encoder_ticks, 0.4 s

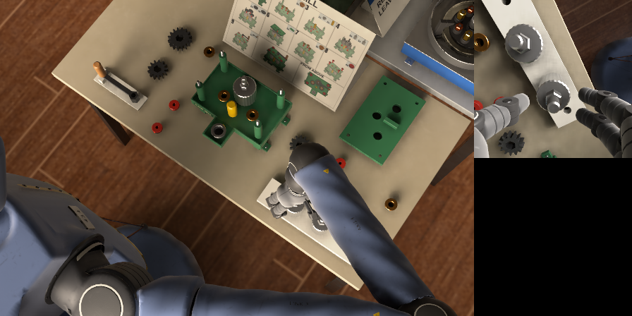R joints 106 62 -127 131 -68 -9 6, 520 -365 882, -1 0 -100, -86 51 1, 64, tips 0 -43 176, 15 43 178, -15 43 178. Torso joints 743. Base. Camera 196 -504 2509, 19 20 -96, 59 -81 -5
3256,2757,603,3540,1274,1950,2111,64,0,-43,176,15,43,178,-15,43,178,743,0,0,2048

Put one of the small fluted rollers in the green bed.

3177,2758,632,3516,1293,1903,2087,63,0,-44,176,15,42,178,-15,42,178,741,0,0,2048
